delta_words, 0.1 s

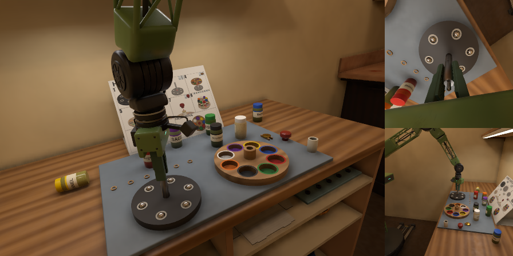R -101 285 396, 0 100 0, -3 0 -100, 17. Base. Camera 372, -4 39 92, 99 11 0

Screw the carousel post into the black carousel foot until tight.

R right 0 cw 2 close 17 B500500500
